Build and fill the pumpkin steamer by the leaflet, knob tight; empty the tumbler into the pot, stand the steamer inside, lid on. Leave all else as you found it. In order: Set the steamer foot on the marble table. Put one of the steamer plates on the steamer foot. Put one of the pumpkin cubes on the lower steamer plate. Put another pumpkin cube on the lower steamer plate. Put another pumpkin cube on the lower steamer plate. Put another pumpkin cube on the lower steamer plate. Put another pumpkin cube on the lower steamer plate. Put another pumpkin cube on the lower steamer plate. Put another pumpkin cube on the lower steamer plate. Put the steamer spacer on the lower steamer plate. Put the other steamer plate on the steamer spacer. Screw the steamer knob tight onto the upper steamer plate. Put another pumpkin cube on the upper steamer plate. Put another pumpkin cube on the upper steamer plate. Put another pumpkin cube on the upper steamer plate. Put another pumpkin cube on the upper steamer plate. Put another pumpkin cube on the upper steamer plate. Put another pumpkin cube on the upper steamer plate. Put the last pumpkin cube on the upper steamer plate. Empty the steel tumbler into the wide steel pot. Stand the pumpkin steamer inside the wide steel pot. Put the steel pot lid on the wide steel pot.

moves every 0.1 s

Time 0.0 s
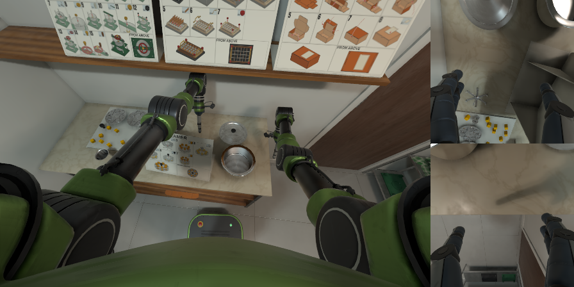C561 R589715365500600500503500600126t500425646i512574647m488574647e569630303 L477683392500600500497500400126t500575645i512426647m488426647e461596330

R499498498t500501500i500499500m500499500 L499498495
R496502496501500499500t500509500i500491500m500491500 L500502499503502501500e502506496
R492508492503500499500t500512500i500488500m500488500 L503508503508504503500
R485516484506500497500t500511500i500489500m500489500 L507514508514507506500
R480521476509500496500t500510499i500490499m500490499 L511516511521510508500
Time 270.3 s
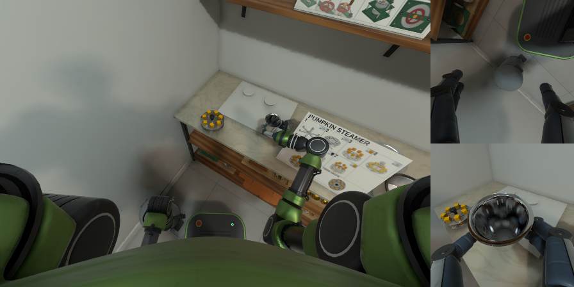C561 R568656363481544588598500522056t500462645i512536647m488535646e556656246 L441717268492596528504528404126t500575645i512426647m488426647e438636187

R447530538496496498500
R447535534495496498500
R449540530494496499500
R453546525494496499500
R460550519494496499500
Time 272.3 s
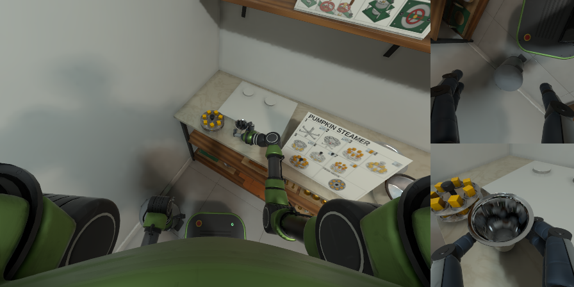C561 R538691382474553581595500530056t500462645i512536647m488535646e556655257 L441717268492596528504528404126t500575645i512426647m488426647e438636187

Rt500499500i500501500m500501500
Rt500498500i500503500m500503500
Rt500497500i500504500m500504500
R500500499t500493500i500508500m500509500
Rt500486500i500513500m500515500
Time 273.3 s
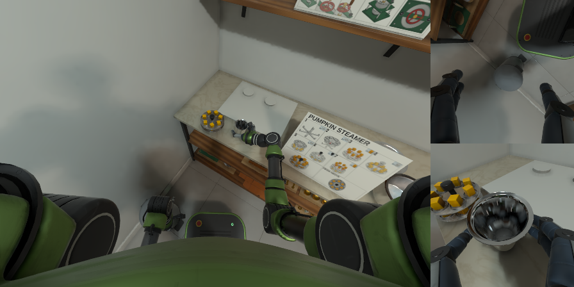C561 R538691382475553581595500530087t500447645i512552647m488552647e556655257 L441717268492596528504528404126t500575645i512426647m488426647e438636187

R501498498
R502494494
R504489487
R506483480
R507479476
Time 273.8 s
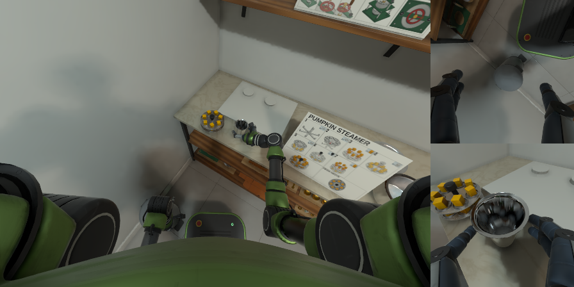C561 R539688378475554581595500530087t500447645i512552647m488552647e556655254 L441717268492596528504528404126t500575645i512426647m488426647e438636187

R507478474
R507480477
R505484482
R503489489
hold
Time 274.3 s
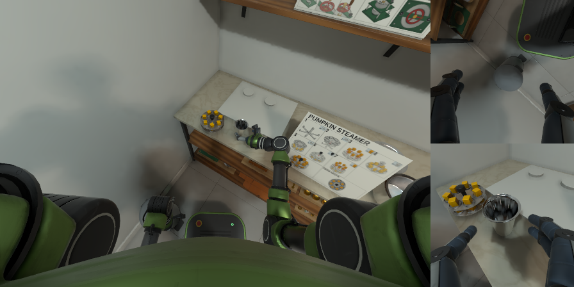C561 R541681370475554581595499530087t500447645i512552647m488552647e554656246 L441717268492596528504528404126t500575645i512426647m488426647e438636187

R501498498
hold
hold
R497494504503498497500t500510501i500492500m500492500
R492487510507495493500t500513501i500488500m500488500
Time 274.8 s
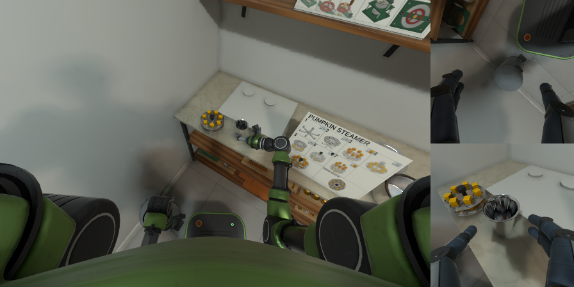C561 R541681370475553581595499530087t500448645i512552647m488552647e554656246 L441717268492596528504528404126t500575645i512426647m488426647e438636187

R485476519514491487500t500513500i500488500m500488500
R479466525519487483500t500511500i500488500m500488500
R471456530524483479500t500512500i500488500m500488500
R464449531527481476500t500510500i500488500m500488500
R459444530529480475500t500504499i500497499m500497499
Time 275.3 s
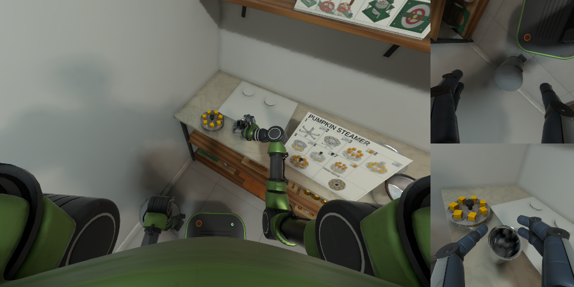C561 R532666380470537588584467543046t500469646i512532647m488532647e555655254 L441717268492596528504528404126t500575645i512426647m488426647e438636187

R455442528530479475500t500511497i500492498m500492498
R452441526531479475500t500503500i500498500m500498500
R450442525531479475500t500509498i500492499m500492499
R448443524530479475500t500497501i500500501m500499501
R448446524530479474500m500500501
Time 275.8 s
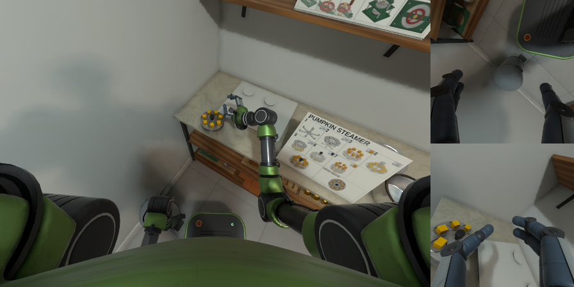C561 R512642392453513587551423539031t500477644i512525646m488525646e552652269 L441717268492596528504528404126t500575645i512426647m488426647e438636187

R448450526529479473500
R449455529528479472500
R451462532526479471500
R455471532524480470500
R462485529522480468500
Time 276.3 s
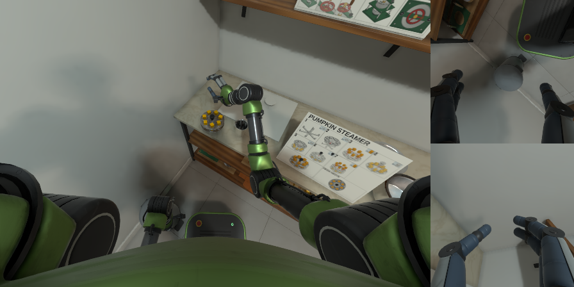C561 R491625404431505572506401513037t500472645i512527647m488527647e545643289 L441717268492596528504528404126t500575645i512426647m488426647e438636187

R470499525521480466500
R481516517518479465500
R489530511516479464500
R497540506513478463500
R502546503510478463500
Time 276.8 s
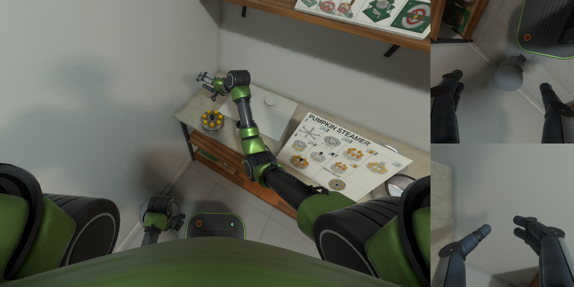C561 R483632411419526553459410482037t500472645i512527647m488527647e539634300 L441717268492596528504528404126t500575645i512426647m488426647e438636186

R504544503508477463500
R504540504505476463500
R504533505503474463500
R504527504502474464500
R505523501501473464500
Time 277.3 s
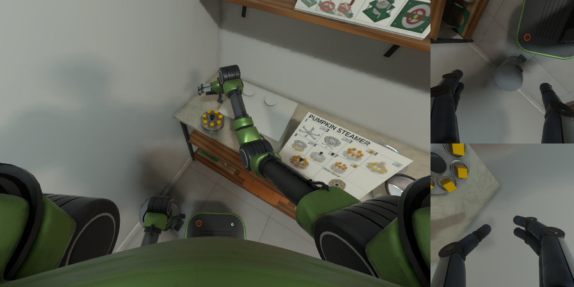C561 R484649413428563528431442456037t500472645i512527647m488527647e535625308 L441717268492596528504528404126t500575645i512426647m488426647e438636186

R506522497500473464500
R508523492500472464500
R510525487499472465500
R512528484499472465500
R515531483499473466500
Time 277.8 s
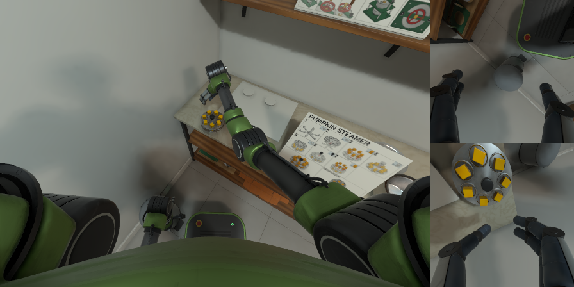C561 R488660409461592505434477428037t500472645i512527647m488527647e528617313 L441717268492596528504528404126t500575645i512426647m488426647e438636186

R516535483499474467500
R515538484499477471500
R511534488499484479500
R507527493499491488500
R504516496500496495500
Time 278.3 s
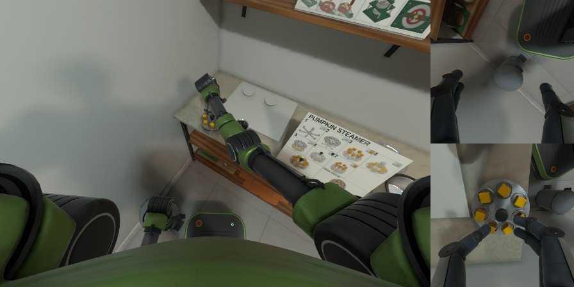C561 R494675404497600497453496412037t500472645i512527647m488527647e523618311 L441717268492596528504528404126t500575645i512426647m488426647e439636186

R502507498
hold
hold
hold
hold
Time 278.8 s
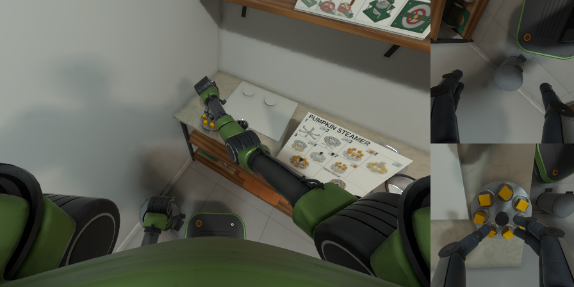C561 R494677403498600497454497411037t500472645i512527647m488527647e523618311 L441717268492596528504528404126t500575645i512426647m488426647e439636186

R501499499
hold
R502498499
hold
hold
